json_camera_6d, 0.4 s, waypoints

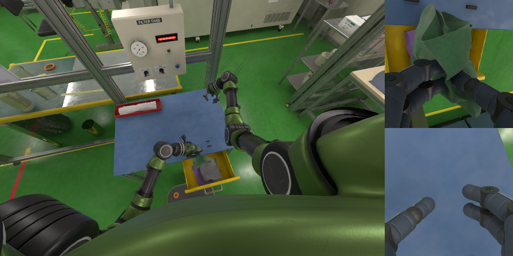R 135 -205 964, -2 39 92, 98 19 -6, 30, tips 0 -24 146, 12 23 147, -12 23 146. L 20 147 756, 38 35 86, 89 -37 -24, 0, tips 0 10 143, 12 -8 145, -12 -5 145. Base. Camera 1709, 0 -47 -88
{"right": {"position": [0.135, -0.205, 0.964], "rotation": [0.198, -0.901, 0.385, 0.980, 0.191, -0.056], "gripper": 0.030, "thumb": [0.000, -0.024, 0.146], "index": [0.012, 0.023, 0.147], "middle": [-0.012, 0.023, 0.146]}, "left": {"position": [0.020, 0.147, 0.756], "rotation": [-0.236, -0.860, 0.452, 0.895, -0.374, -0.244], "gripper": 0.000, "thumb": [0.000, 0.010, 0.143], "index": [0.012, -0.008, 0.145], "middle": [-0.012, -0.005, 0.145]}, "base": [0.000, 0.000, 0.000]}

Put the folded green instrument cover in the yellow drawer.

{"right": {"position": [0.135, -0.205, 0.964], "rotation": [0.198, -0.901, 0.385, 0.980, 0.191, -0.056], "gripper": 0.030, "thumb": [0.000, -0.024, 0.146], "index": [0.012, 0.023, 0.147], "middle": [-0.012, 0.023, 0.146]}, "left": {"position": [0.159, 0.216, 0.805], "rotation": [-0.235, -0.859, 0.455, 0.689, -0.477, -0.545], "gripper": 0.000, "thumb": [0.000, -0.010, 0.132], "index": [0.012, 0.008, 0.137], "middle": [-0.012, 0.011, 0.136]}, "base": [0.000, 0.000, 0.000]}
